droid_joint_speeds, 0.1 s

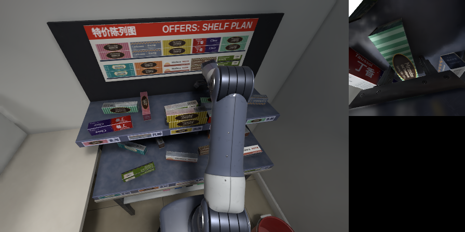R joints 14 49 55 -20 75 91, 606 -208 303, -6 -33 -94, 99 -16 0, 67. Torso joints 579. Base. Head -10 46. Camera 21 139 840, 69 -12 -72, -17 -99 0

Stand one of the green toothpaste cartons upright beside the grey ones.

[0.01, 0.00, -0.01, 0.00, 0.01, -0.02, 0.76, 0.000, 0.000, 0.000, 0.00, 0.00, 0.00]
